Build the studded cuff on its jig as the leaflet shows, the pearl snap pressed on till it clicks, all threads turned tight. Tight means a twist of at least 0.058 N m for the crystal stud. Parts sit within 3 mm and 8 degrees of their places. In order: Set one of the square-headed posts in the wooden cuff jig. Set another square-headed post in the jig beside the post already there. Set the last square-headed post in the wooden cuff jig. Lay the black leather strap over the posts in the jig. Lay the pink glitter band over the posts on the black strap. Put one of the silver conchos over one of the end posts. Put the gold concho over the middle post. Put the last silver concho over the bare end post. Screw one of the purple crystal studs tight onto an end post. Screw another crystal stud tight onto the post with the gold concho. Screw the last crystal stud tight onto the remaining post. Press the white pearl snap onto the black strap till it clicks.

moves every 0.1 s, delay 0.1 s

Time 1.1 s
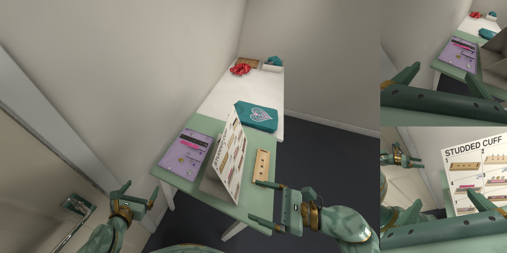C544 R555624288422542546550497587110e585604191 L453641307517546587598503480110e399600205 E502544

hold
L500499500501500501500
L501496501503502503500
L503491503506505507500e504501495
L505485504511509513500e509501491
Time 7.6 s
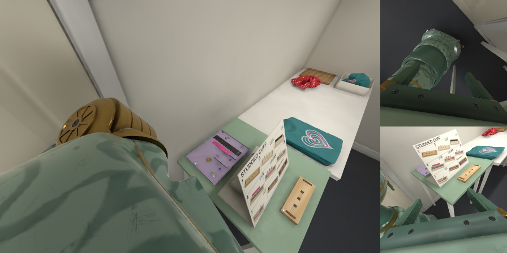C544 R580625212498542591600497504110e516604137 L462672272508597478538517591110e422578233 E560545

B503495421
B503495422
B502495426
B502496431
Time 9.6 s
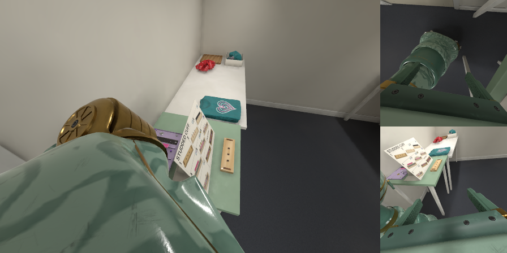C544 R580625213498542591600497504110e514604136 L461671278506598481543515589110e422580237 E560545

L483481600516520510500e504536541
L480466616519521513500e508539550
L477447624522520516500e513539557
L474430618523516517500e517534560
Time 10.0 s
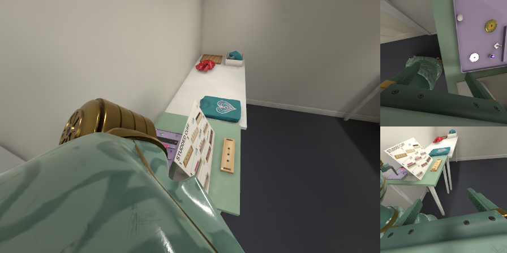C544 R580625212498542591600497504110e514604136 L454660323489599507567502575110e424594254 E560545

L471419602521511518500e520527560
L469418579518505517500e521520555
L470426557515501514500e519513547
L475443535511499510500e514507535
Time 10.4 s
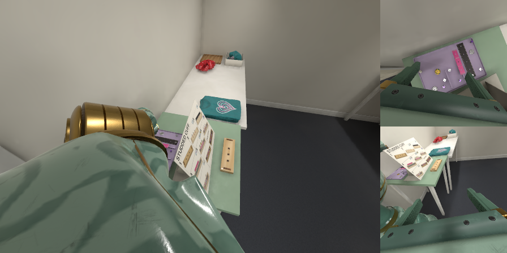C544 R580625212498542591600497504110e514604136 L442627363470588536576499565110e433606279 E560545

L483463518507499507500e508503521
L492483507e503501509
Le500500502
hold
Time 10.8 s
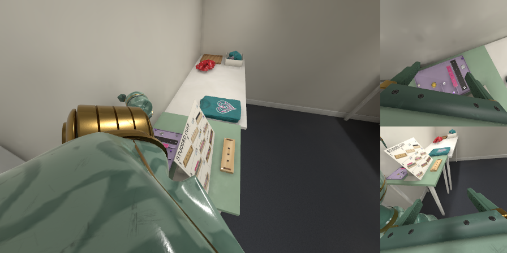C544 R580625212498542591600497504110e514604136 L437614371463582543576500565110e437608289 E560545

hold
hold
R500503500e503499493 L500503500
R500508500e508498484 L500508500e496506499
R499515500e510502480 L500514500e494511499
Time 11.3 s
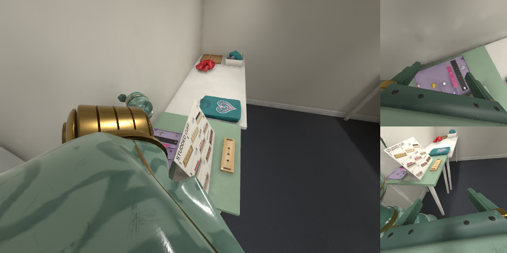C544 R580625212498542591600497504110e514603134 L437614371463582543576500565110e437607289 E560545

R499521499e510506481 L500520500e492514498
R500525499e510508484 L500525500e490514497
R500525500e509510487 L501525500e491514497
R500522500e508512490 L500522500e494516499
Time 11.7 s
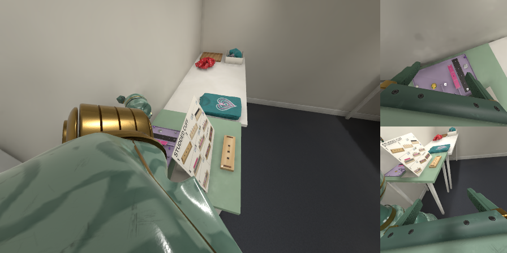C544 R578627211498543590600497504110e517596126 L435616370463582543576500565110e432604288 E560545

R500521500500500501500e507513492 L500521500e494516499
R500519500e506513493 L500519500e495516500
R500520500e505512493 L500520500e494515499
R499521500e505512493 L500521500e494514499
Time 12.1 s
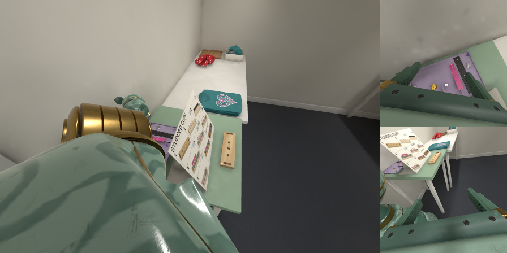C544 R576626210498542591600497504110e518592121 L433616369463582543576500565110e427602286 E560545

R500520500e505512494 L500520500e494513500
R500519499e505512494 L500519500e493512500
R500520499e506512494 L500520500e491511500
R500520500e507511494 L500520500e489508500
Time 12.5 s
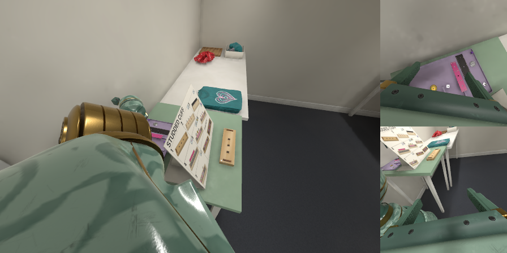C544 R574626209498543590600497504110e518589117 L431616367463582543576500565110e422599284 E560545

R500517500e507509493 L500518500e487505500
R500512500e507507492 L501513500e485502502
R500506500e507501493 L500506500e485494503
R500501500500500499500e504498496 L500501500e490492502
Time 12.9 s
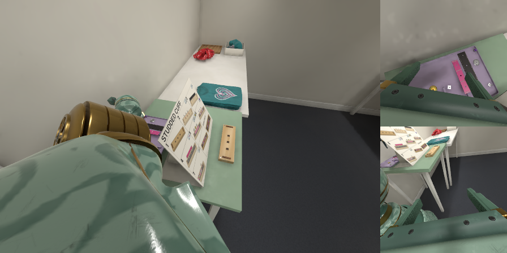C544 R571624208498543590600497504110e518584112 L428614366463582543576500565110e414593283 E560545

Re501498499
hold
hold
L502501502504491494500
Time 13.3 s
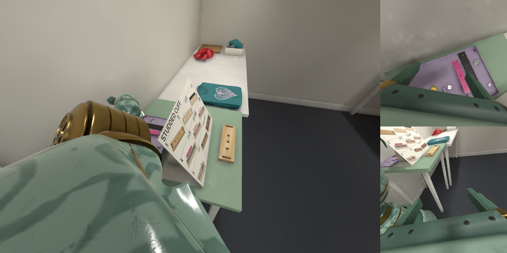C544 R571624208498543590600496504110e520584111 L428614366463582543576500566110e411591284 E560545

L504502506506482489490
L508507512502484488500
L513512518496492489472
L519519526489504490500
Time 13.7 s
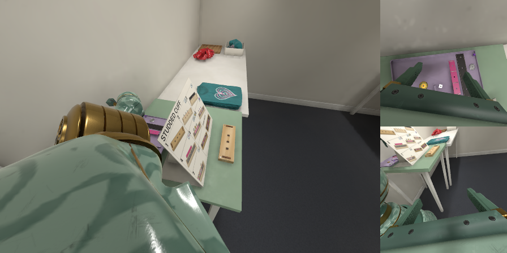C544 R571624208498543590600496504110e520584111 L431616370467586539560487579085e416595288 E560545

L523524531483515491478e508496543
L522524530481522493500e508493543
L519520524482526493469e506490536
L515516515483529492500e505490528
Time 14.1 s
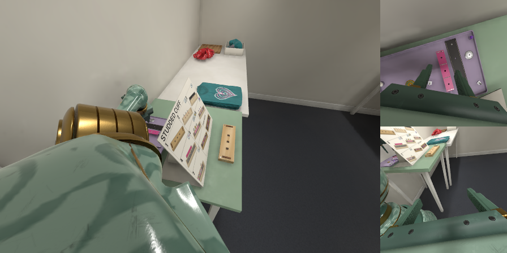C544 R571624208498543590600496504110e519584111 L440626382484596521576498565039e420594304 E560545

L511511505486529492497e503493519
L505505491490525494500e497495504
L500501478493521496500e491497490
L498499465495521498500e487500477
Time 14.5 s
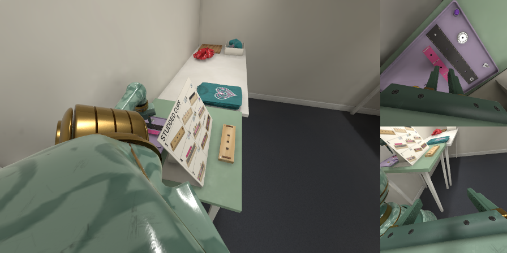C544 R571624208498543590600496504110e519584111 L444630381499600505595500531022e421591313 E560545

L500502457497522499500e488504468
L503509465498519500500e496509471
L505515478498514501500
L504511490499508500500
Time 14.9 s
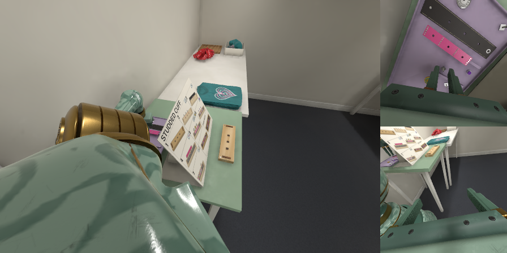C544 R571624208498543590600496504110e520584111 L444632367501600501600499502022e417592302 E560545

L502504497
L500501499
hold
hold
L499502499
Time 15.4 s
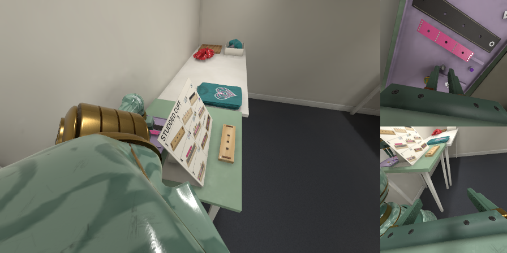C544 R571624208498543590600496504110e520584111 L445634365501600500600499498022e418594299 E560545

L499504499499499501500
L499504499
L499504499500500501500
L499505499
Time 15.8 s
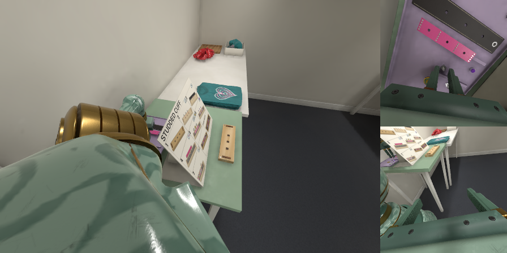C544 R571624208498543590600496504110e520584111 L444636365500600499600500499022e418595299 E560545

L500504500
L500504500
L500505500
L500505500
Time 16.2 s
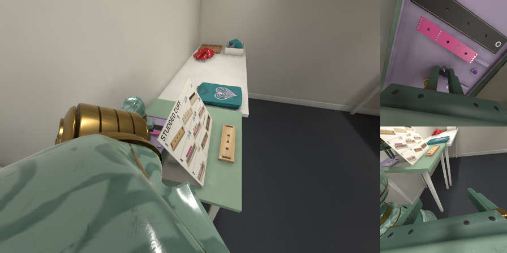C544 R571624208498543590600496504110e520584111 L444638364499600500600501498022e420596298 E560545

L500504500
L500504500
L500505500
L500505500
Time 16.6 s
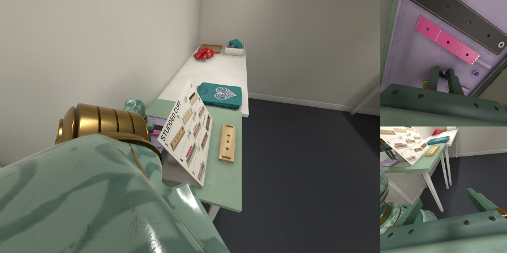C544 R571624208498543590600496504110e520584111 L444640364499600500600501498022e421597297 E560545

L500500500
hold
hold
hold
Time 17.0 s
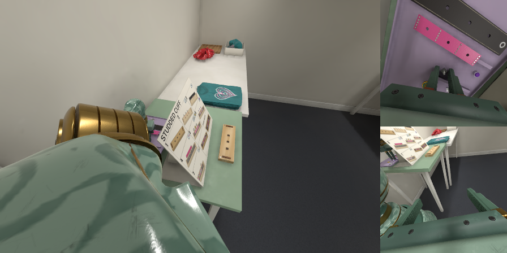C544 R571624208498543590600496504110e520584111 L444640364500600500600500498022e421597297 E560545

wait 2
L501498500
L501496500
L500496500
hold
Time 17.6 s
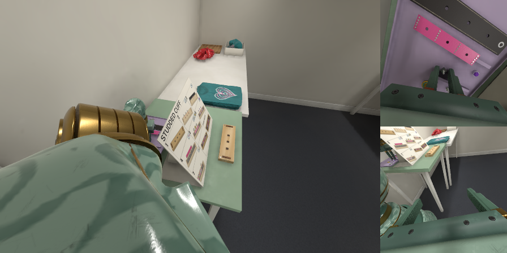C544 R571624208498543590600496504110e520584111 L445639364499600500600501498022e420597298 E560545

hold
L500500500500500500478
hold
hold
